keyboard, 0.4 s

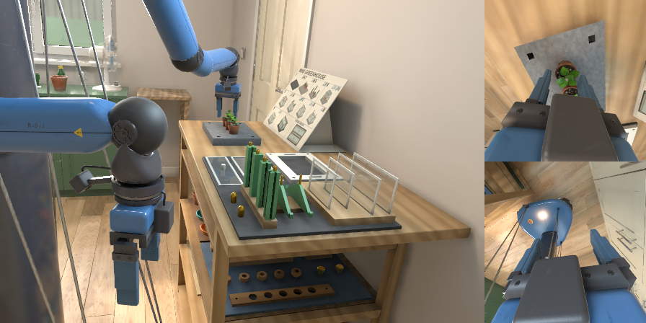R -125 348 466, 0 100 0, -5 0 -100, 94. L -35 316 1461, 3 100 9, 98 -1 -18, 54. Base. Camera 393, 3 33 94, 100 -8 0

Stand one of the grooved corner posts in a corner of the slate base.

L> d1 r51 s4 x18
